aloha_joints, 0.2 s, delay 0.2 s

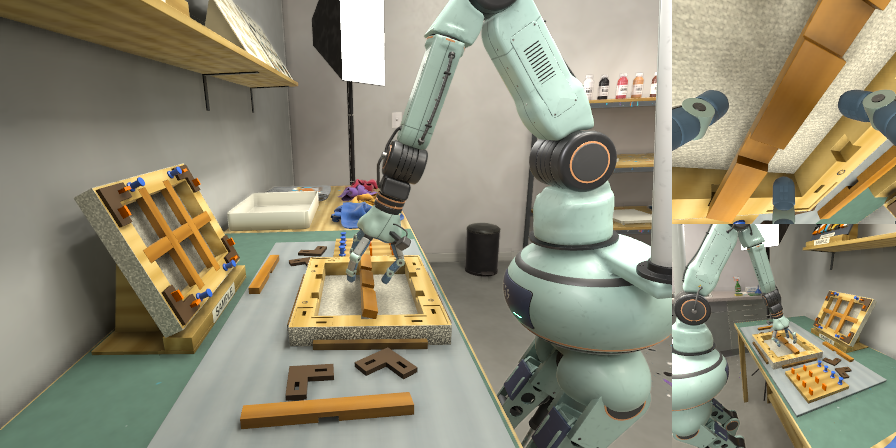R joints -7 18 135 -85 7 93, 407 23 71, 34 -7 -94, 94 -4 34, 83, tips 0 -50 146, 43 24 146, -43 25 146. Torso joints 288. Base. Camera 417 848 398, 5 -97 -26, -100 -5 -4
[-0.122, 0.313, 2.359, -1.482, 0.127, 1.629, 0.59, 0.000, -0.050, 0.146, 0.043, 0.024, 0.146, -0.043, 0.025, 0.146, 0.288, 0.000, 0.000, 0.000]

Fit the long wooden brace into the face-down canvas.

[-0.109, 0.294, 2.297, -0.533, 0.198, 0.669, 0.59, 0.000, -0.050, 0.146, 0.043, 0.025, 0.146, -0.043, 0.025, 0.146, 0.288, 0.000, 0.000, 0.000]
